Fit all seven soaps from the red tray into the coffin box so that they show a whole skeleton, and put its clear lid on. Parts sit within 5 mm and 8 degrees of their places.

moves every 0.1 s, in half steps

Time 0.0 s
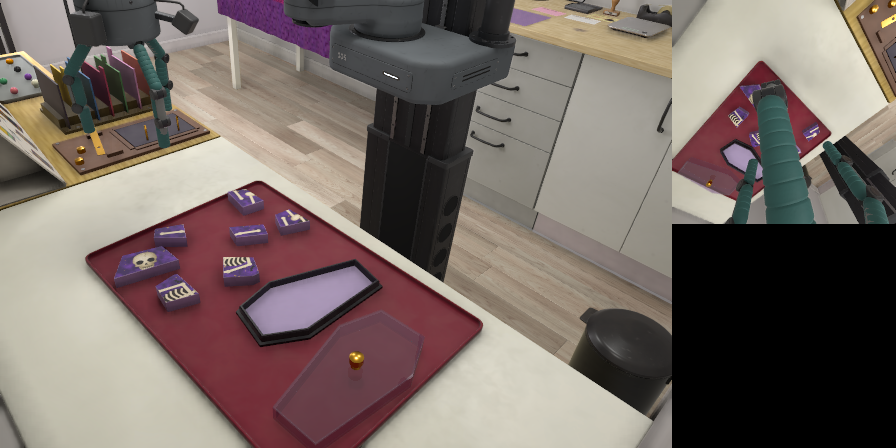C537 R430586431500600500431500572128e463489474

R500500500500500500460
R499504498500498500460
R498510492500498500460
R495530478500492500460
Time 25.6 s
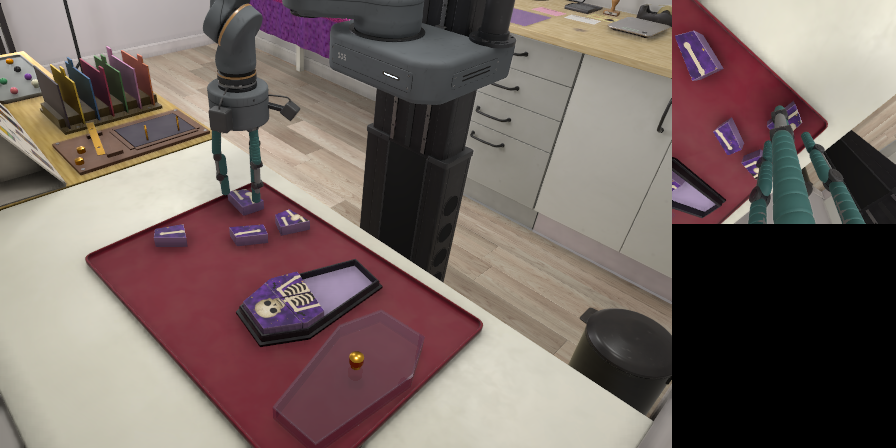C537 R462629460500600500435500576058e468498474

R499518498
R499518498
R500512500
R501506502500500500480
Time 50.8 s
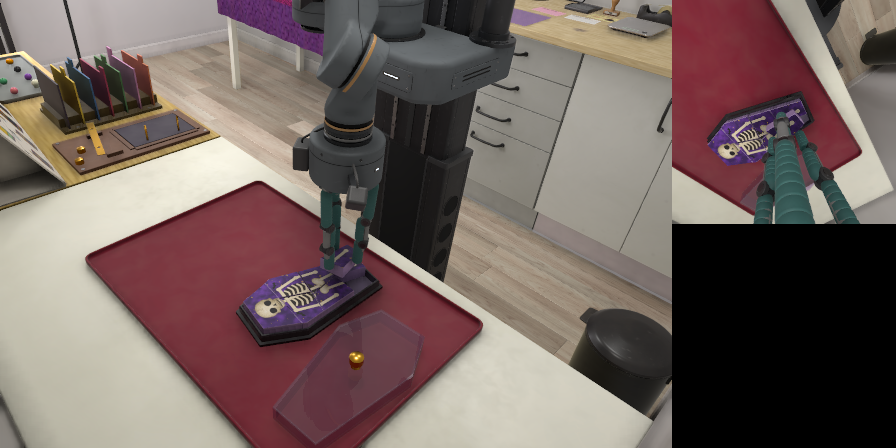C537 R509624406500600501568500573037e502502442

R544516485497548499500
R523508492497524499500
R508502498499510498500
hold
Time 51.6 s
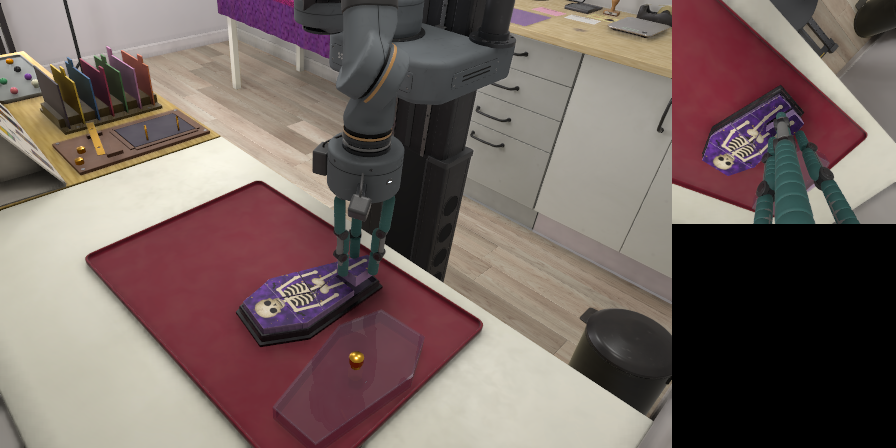C537 R513625405500600500580500560037e506504440

R500508500
R500510500
R497510499
R497510499
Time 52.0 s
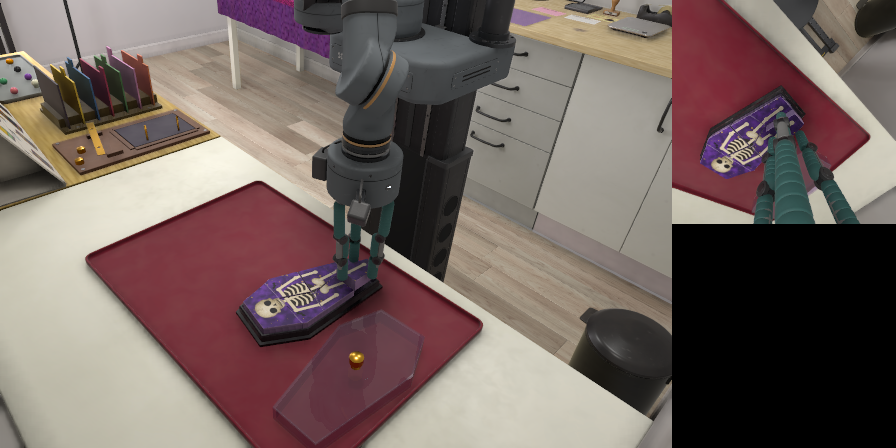C537 R513628405500600500580500560037e506506439

R498510501
R498510501
R498510501
R500510500
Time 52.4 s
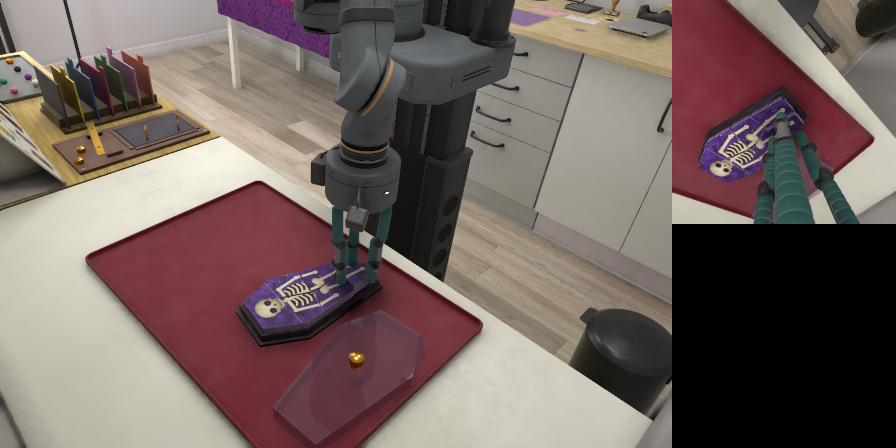C537 R513630405500600500580500560037e506507438

R500510500
R502508499
hold
hold
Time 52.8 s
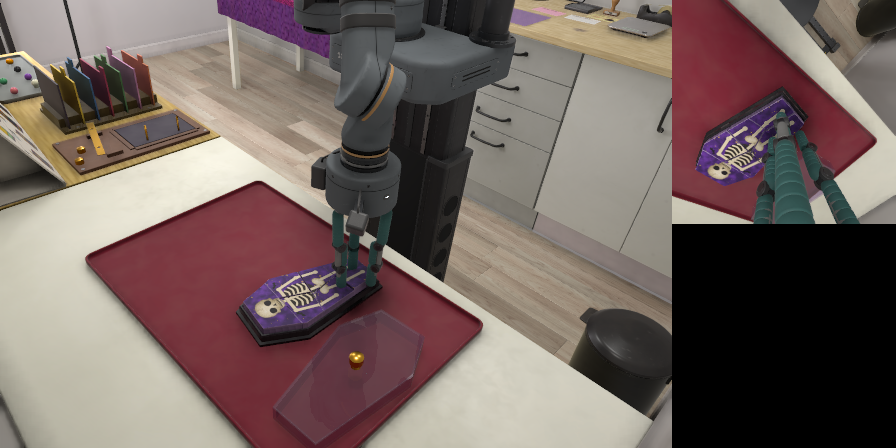C537 R513631405500600500580500560037e507508437

hold
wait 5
R500500500500500500510
R500500500501500502506
hold
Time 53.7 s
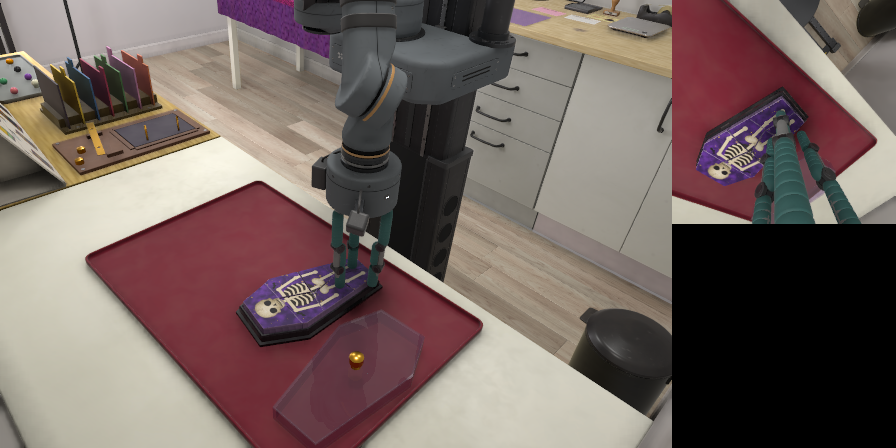C537 R513631405500600500580500560043e507508437

R500500500
hold
hold
R499494494
R498484485
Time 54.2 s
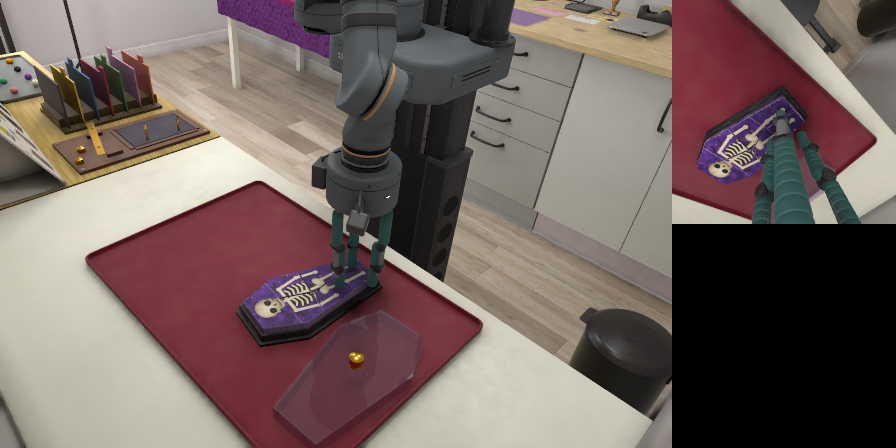C537 R513630404499600500580500560043e507508437

R498468460
R498456435500498500491
R496456415
R496466402500498500500
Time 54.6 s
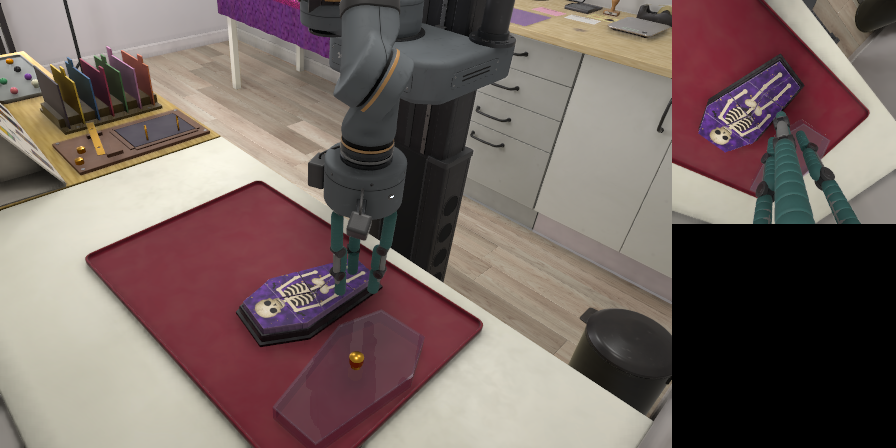C537 R512621389500600500579500561035e507508434

R496486397
R495504400
R495518409498498501500
R496520422
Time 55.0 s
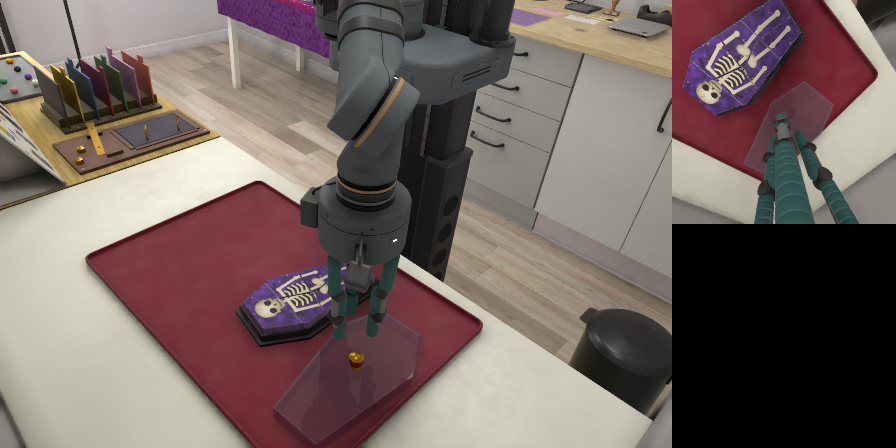C537 R511622369500600501579499562034e508519422

R497516449
R499510473
hold
R499500498
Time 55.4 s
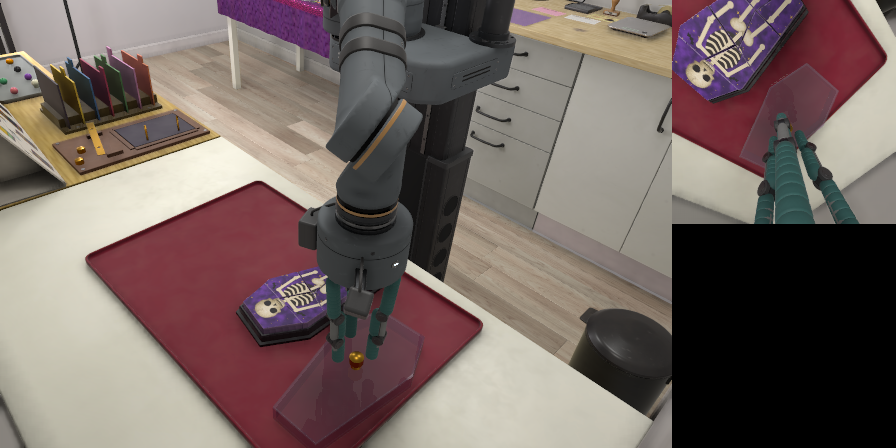C537 R511624364500600500578500562034e510526417

hold
hold
R503502496
R506506494
R508512493
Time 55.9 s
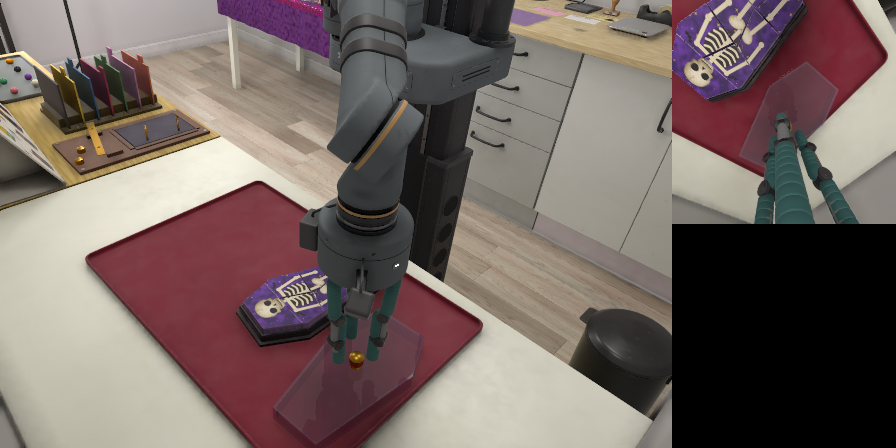C537 R512625363499600500578500562034e510527417

R506518494
R503522498
R500524500
R500518500
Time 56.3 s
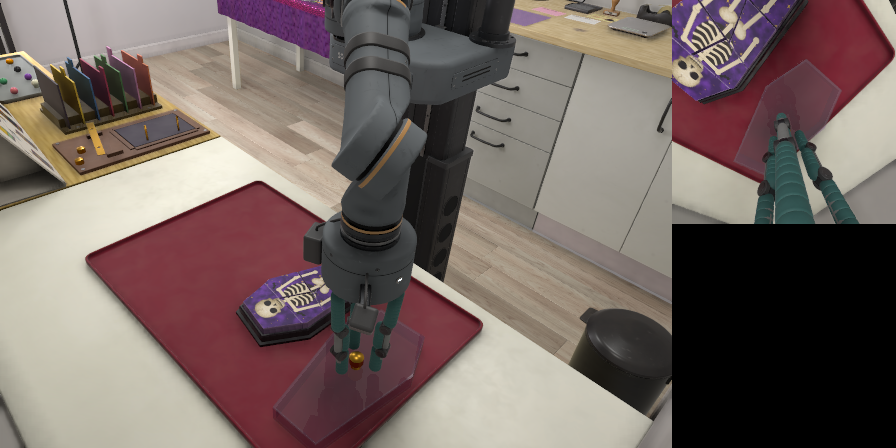C537 R513629362499600500578500562034e511530416

R499512498500500500474
hold
R500504500
hold
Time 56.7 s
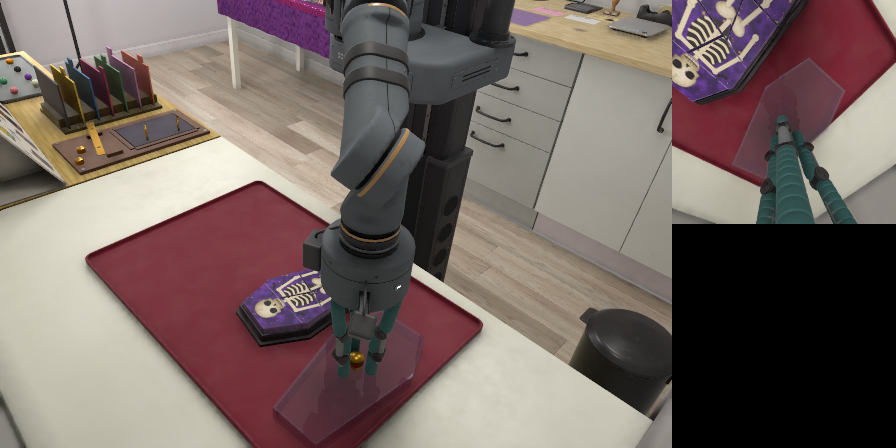C537 R513631362499600500578500562022e511532415

hold
hold
hold
hold
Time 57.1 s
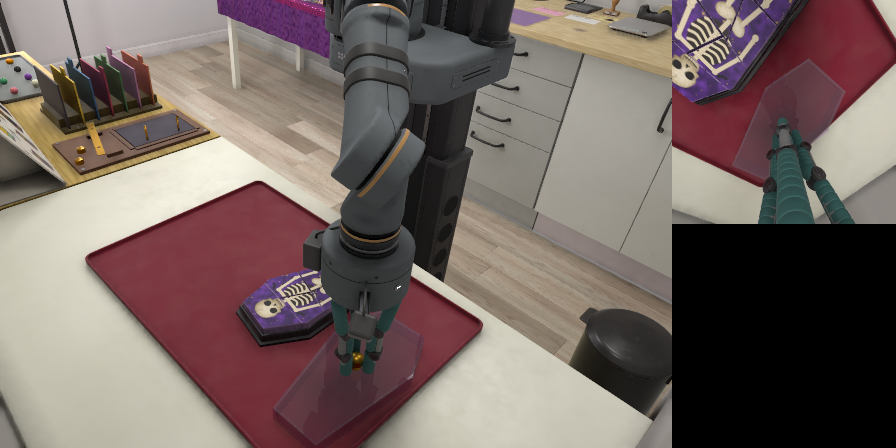C537 R513631362499600500578500562018e511532415

hold
R500494500
R499484503500494500500
R496466509500480500500
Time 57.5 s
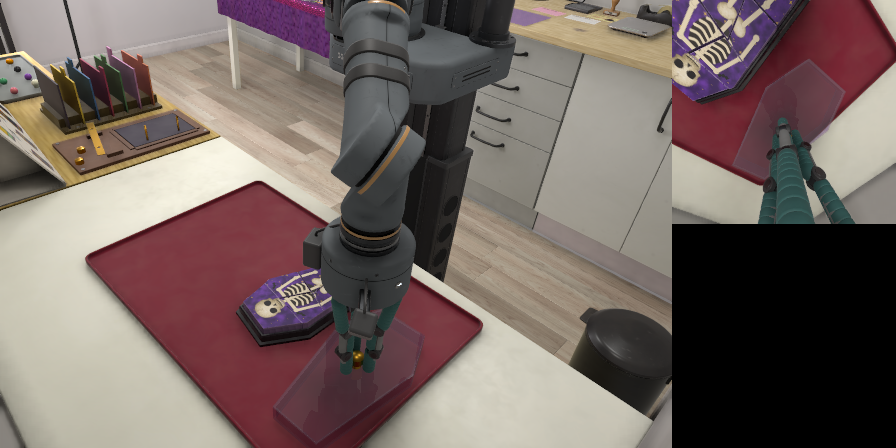C537 R513630362499600500577500563018e511530416

R492450518500462500500
R488444527500438500500
R483450535502420499500
R482468537502412499500
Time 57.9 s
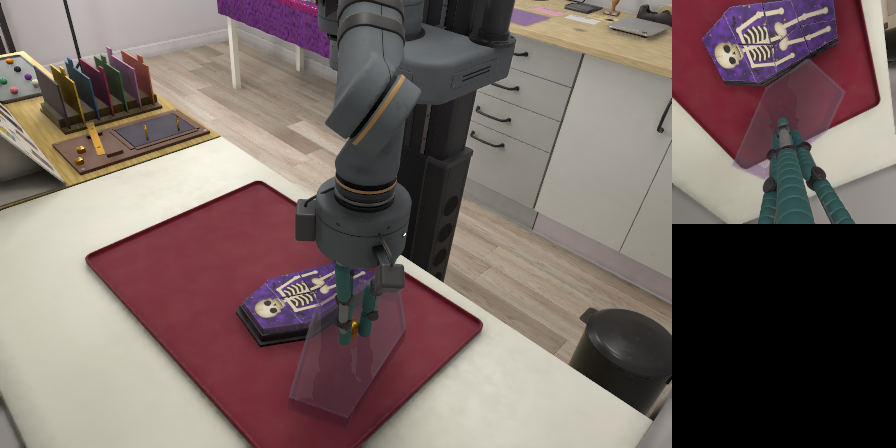C537 R510619368499600499544501590018e508519421

R481484540502410499500
R481494540502408499500
R481498540502408499500
R483500539502410499500
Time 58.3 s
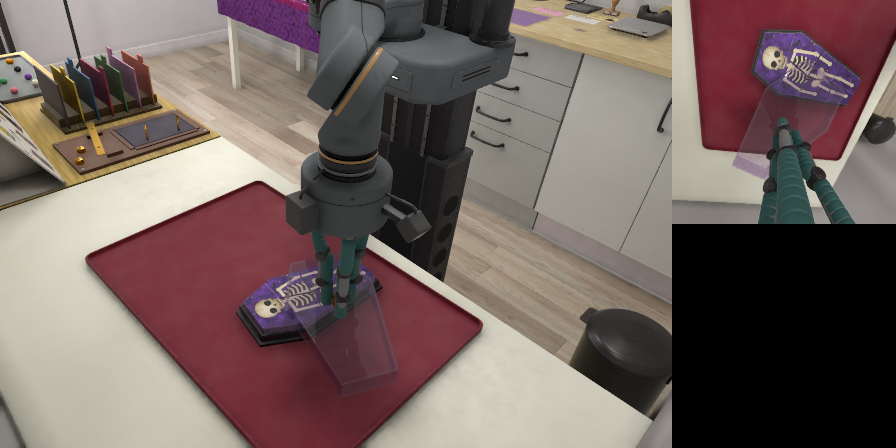C537 R506617376500600499477500597018e504513427

R483500539502410499500
R481500540502408499500
R480500538500408500500
R480500538500408500500
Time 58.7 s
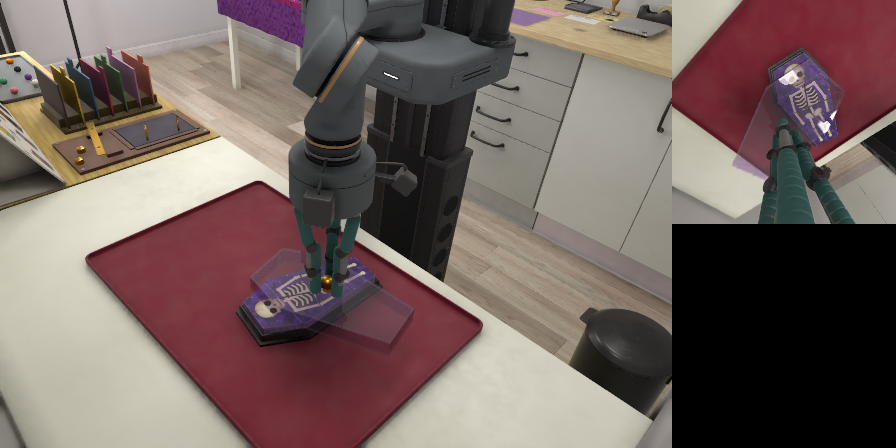C537 R502617385500600500420500561018e500508433

R483502539500408500500e482490529
R483512539500408500500
R481518540500410500500
R483522535502418499500
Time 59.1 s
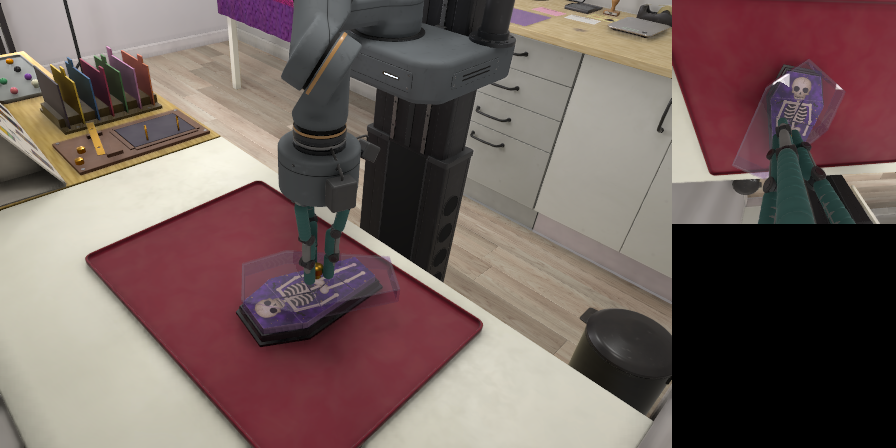C537 R498619393500600499400500497018e496506438

R486524528503432501500
R492518518501456502500
R496508509500476500500
R500502504
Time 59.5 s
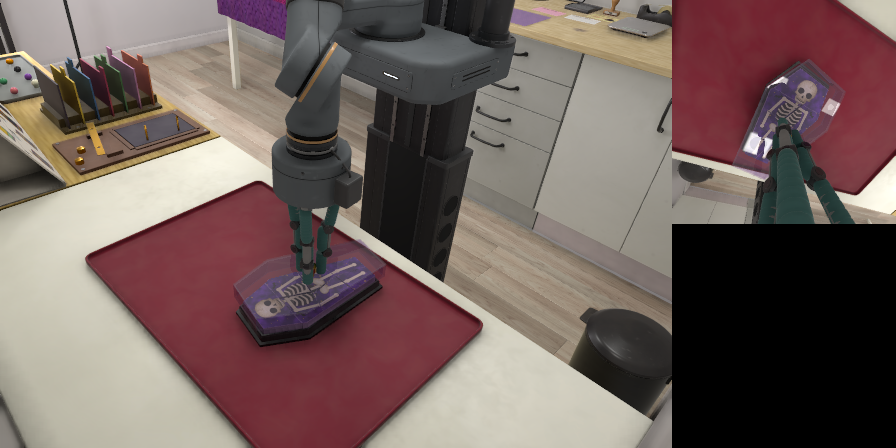C537 R496623397500600500408500461018e495507439

R500500500500498500500
R500500500
hold
hold
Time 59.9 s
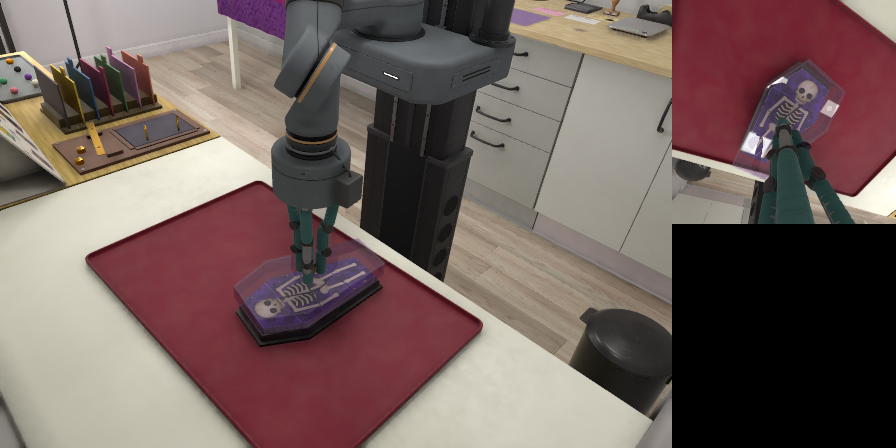C537 R496623398500600500408500460018e495507439

R500500500501500502500
R502500499503500505500
R505500497507502508500
R504498495509502511500
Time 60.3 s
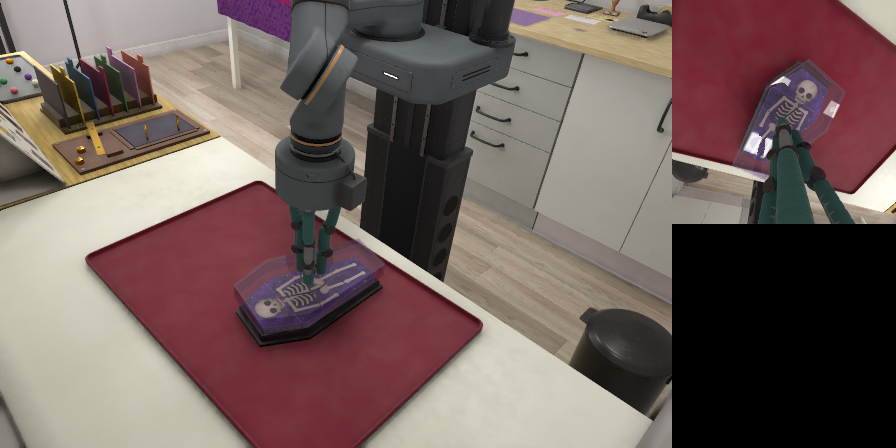C537 R496623397497600502408498461018e497508438

R503500496506500510500
R503500496504500507500
hold
hold
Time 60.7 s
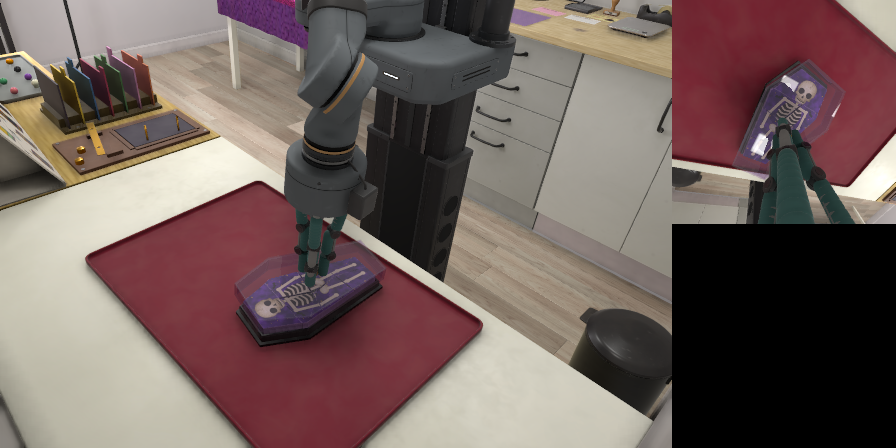C537 R497623397491599506408494461018e500509435

hold
hold
R499500503497500499500
R499500503494500497500
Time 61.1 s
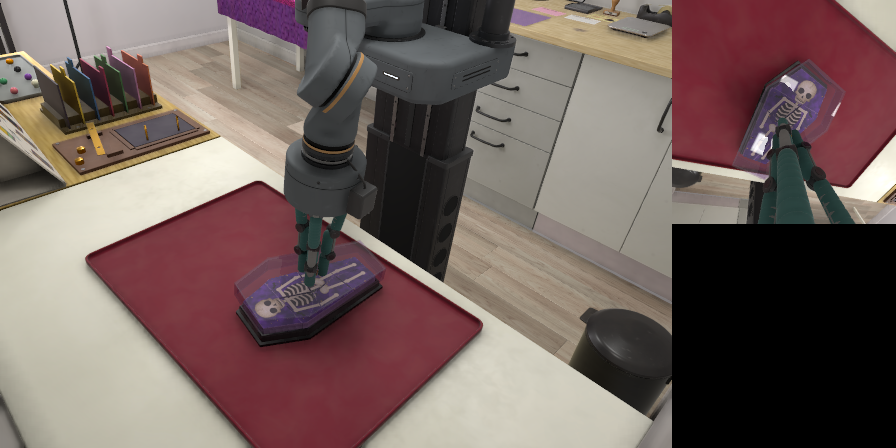C537 R497624397492600504408494461018e500509436

R499500503493500495500
hold
R500500500498502497500
R500500500
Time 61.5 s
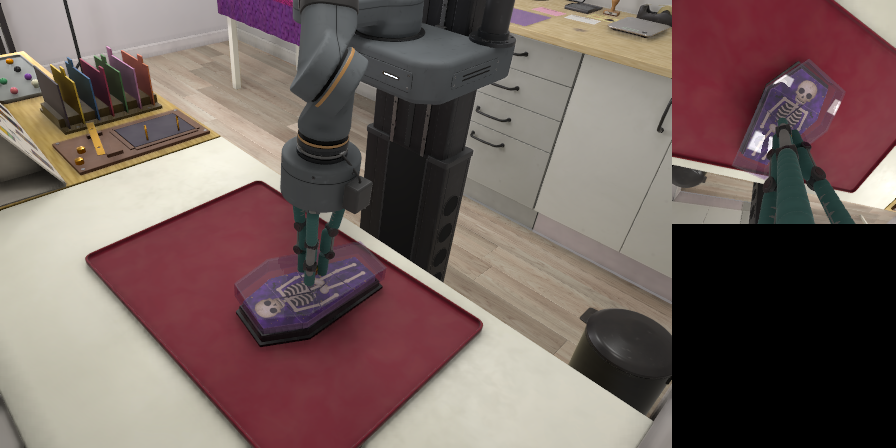C537 R496624397495600501408496462018e498508438

R501500502500500500500
hold
R500498500
R500500500
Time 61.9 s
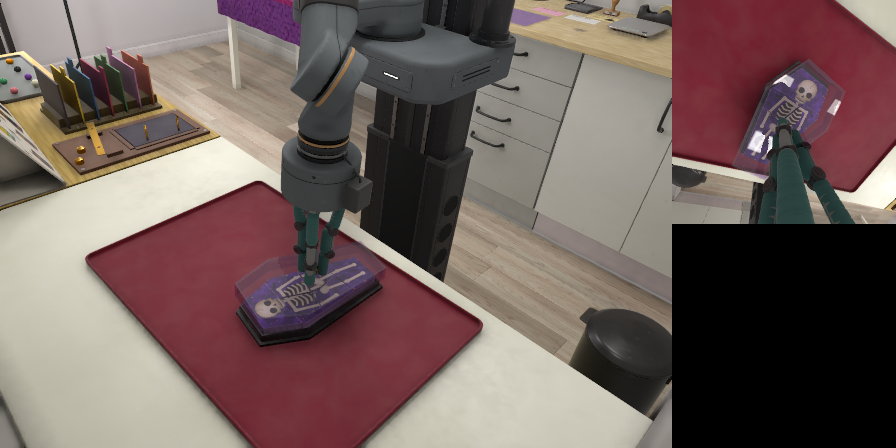C537 R496623397494600501408495462018e498508438

R500504500499500503500
R502508499497502504500
R503510501
R500510500
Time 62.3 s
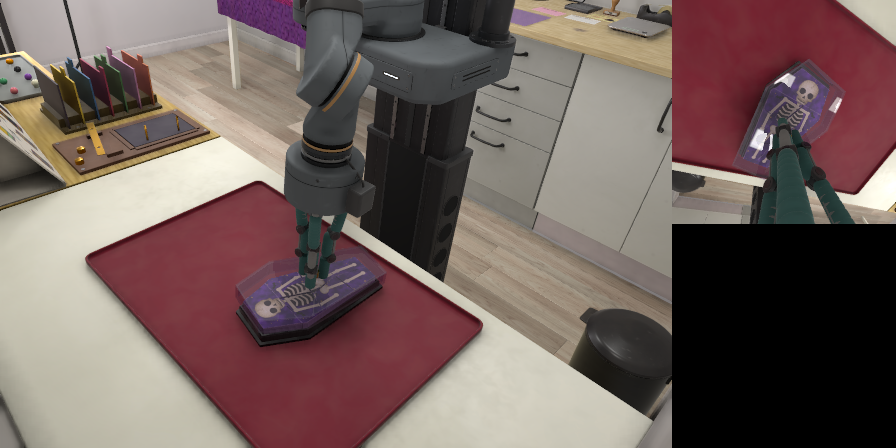C537 R497625397493600500408493462018e499508438

R500510500
R500508500
R500510500
R500510500
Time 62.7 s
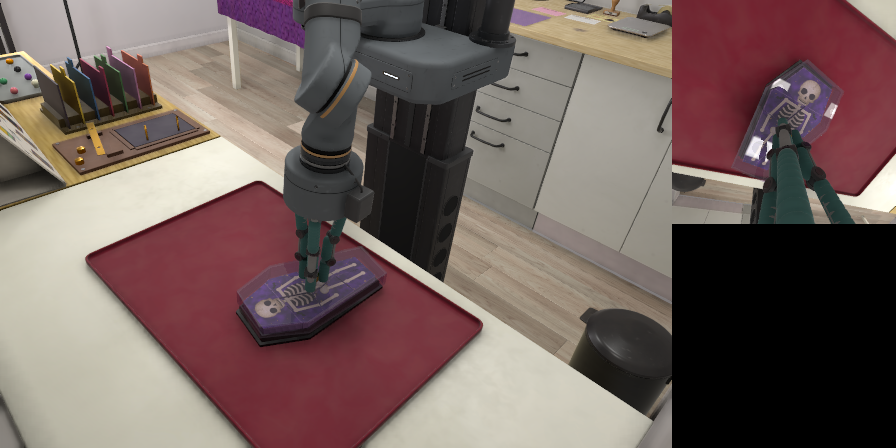C537 R497627397494600501408494462018e499510437

R499512498
R498514501
R498518501
R500500500
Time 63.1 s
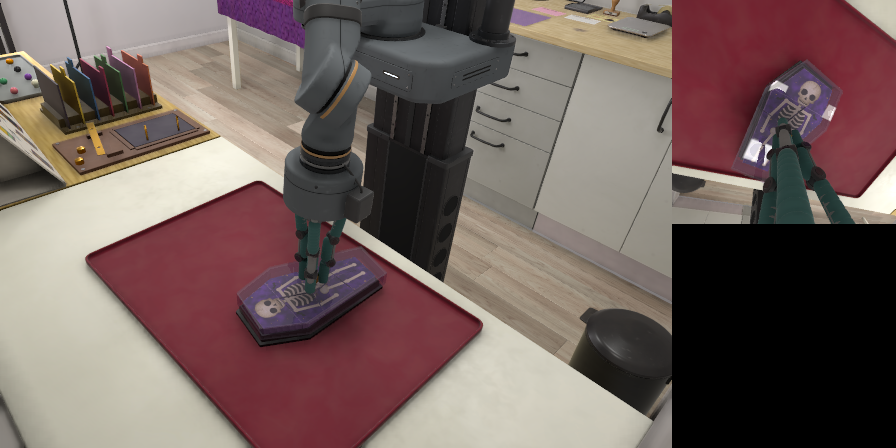C537 R496627397493600500408494462018e499510436

R500500500
hold
hold
hold
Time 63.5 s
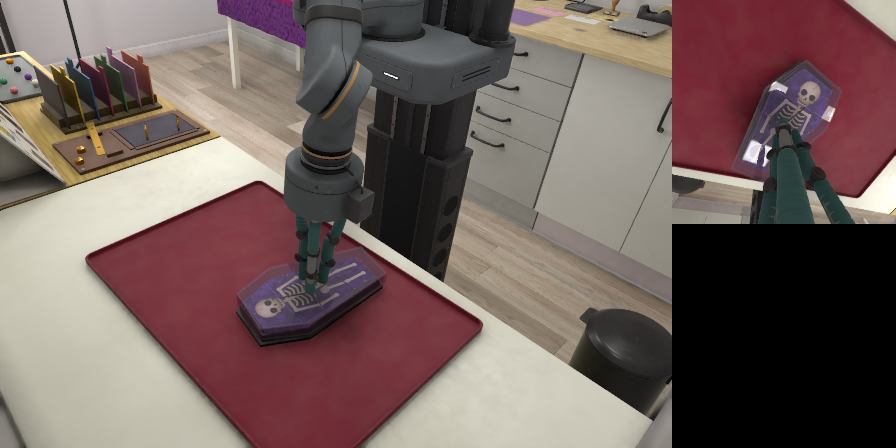C537 R497627397493600500408493462018e499510437

hold
R498496501497498499500
R497494504
R494494506494498497500
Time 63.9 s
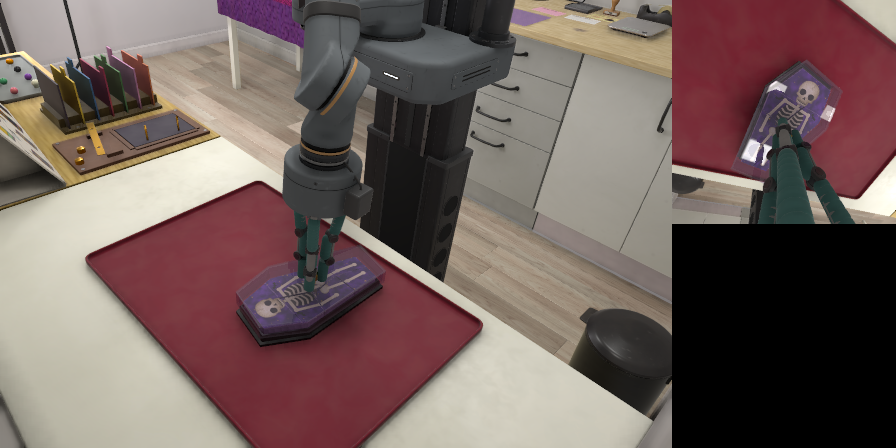C537 R496627398493600498408493462018e498509438

R495496503494496497500
R497498502496498497500
hold
hold
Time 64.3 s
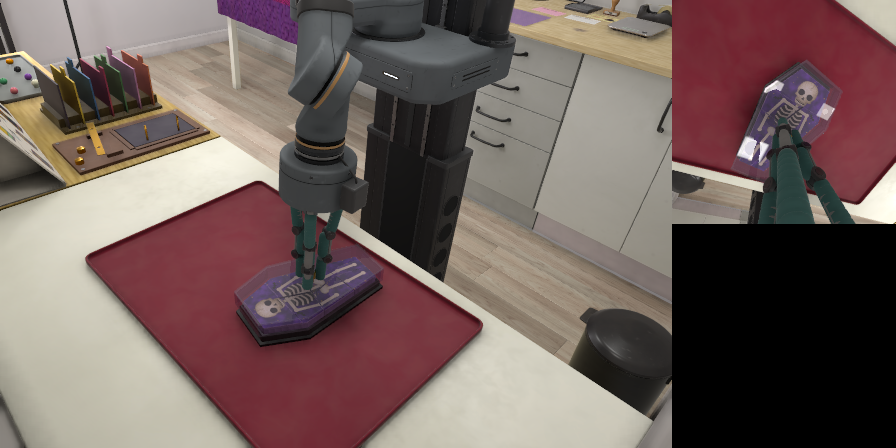C537 R496626398495600496408494461018e497508440

hold
R500502500
R500506500
R499510498
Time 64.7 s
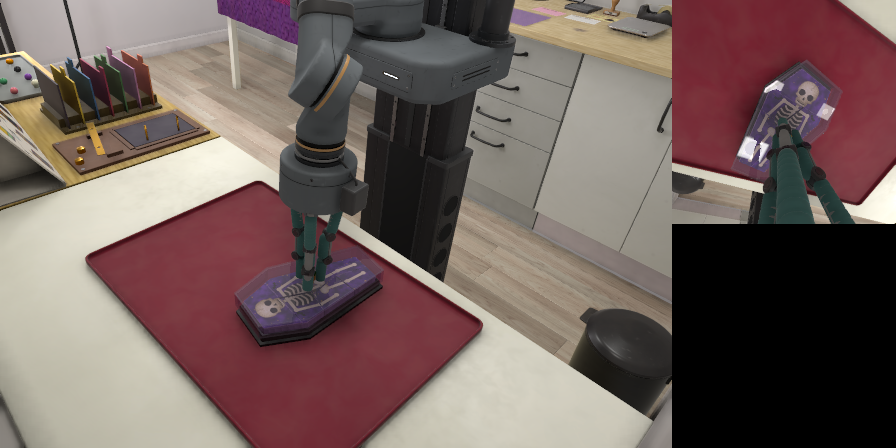C537 R496627398495600496408494461018e497508439

R499510498
R500508500
R500508500
R500510500
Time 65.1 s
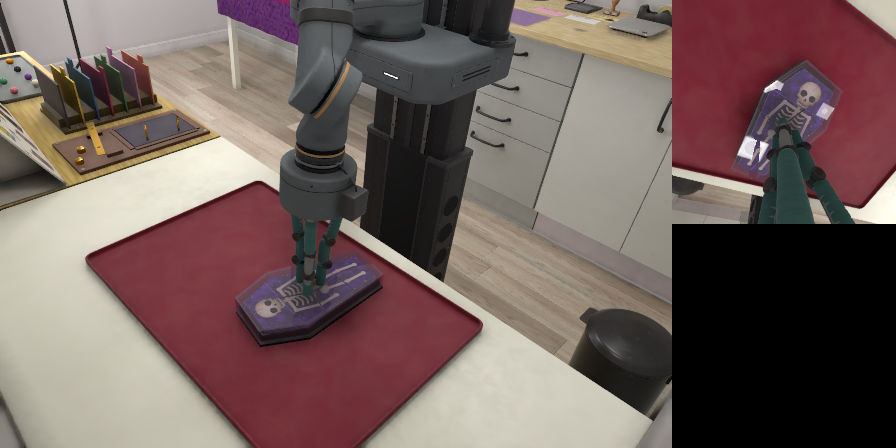C537 R496630398495600496408494461018e497510438

R500508500
R500506500
hold
hold
R500504500500500500516
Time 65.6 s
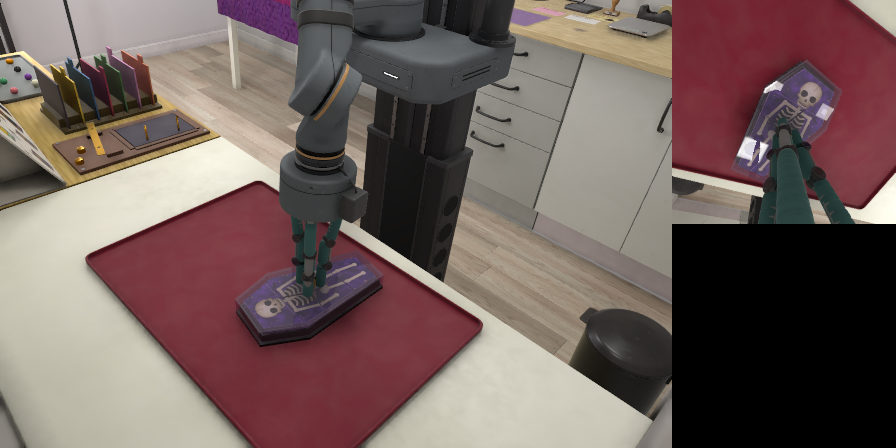C537 R496630398495600496408494461018e497510438

R500500500500500500522
hold
R501496502498500501536
R501488502
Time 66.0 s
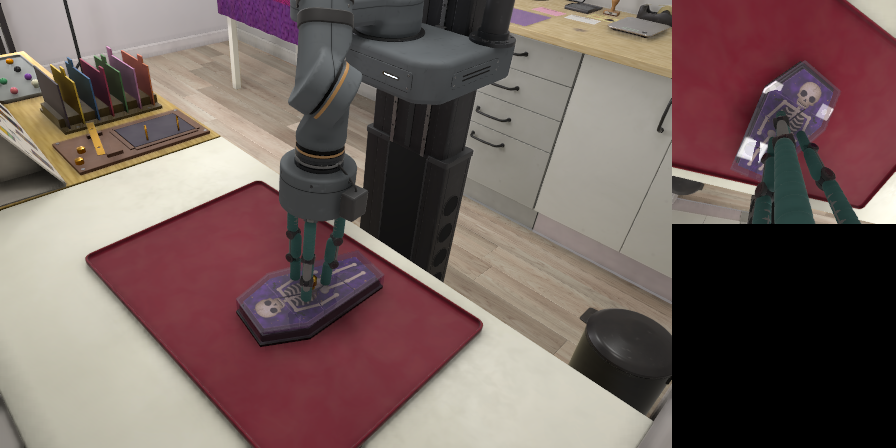C537 R496629398495600495408494461045e497510438

R500472500
R500450500
R500430500
R500420500
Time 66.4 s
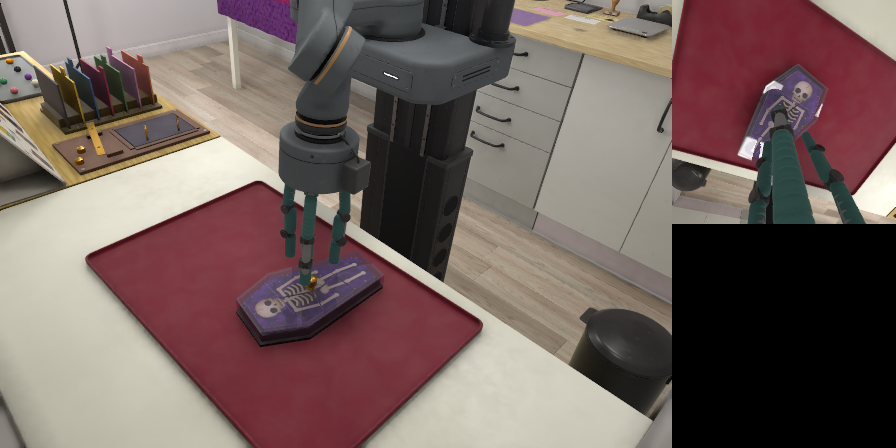C537 R496617398495600495408493460060e497503443

R500422500
R500438500
R500458500
R500480500
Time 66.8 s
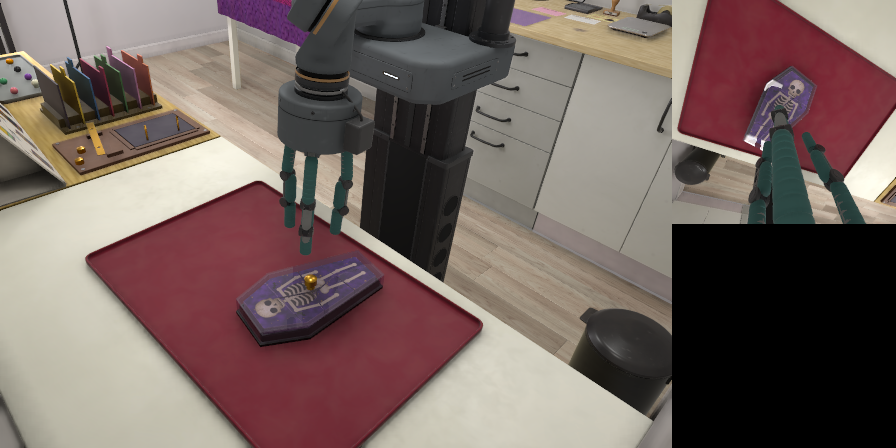C537 R496605398495600495408493461060e497496448

hold
R500500500
hold
hold
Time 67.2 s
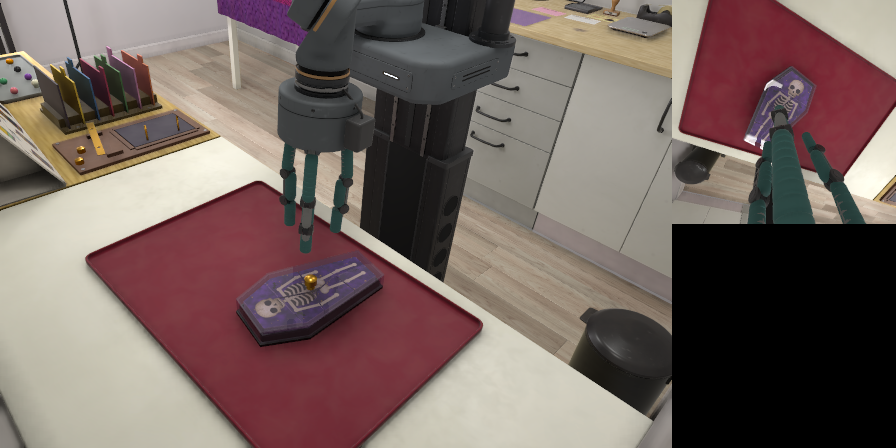C537 R496605398495600495408493461060e497495448

hold
hold
hold
hold
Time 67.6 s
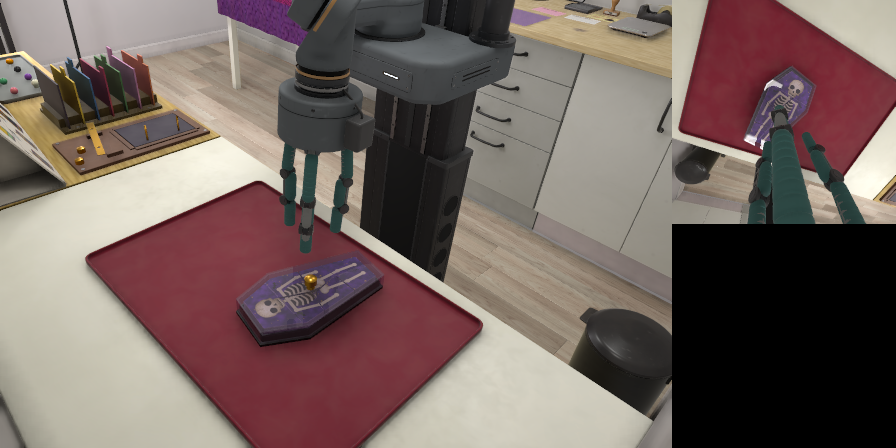C537 R496605398495600495408493461060e497495448

done
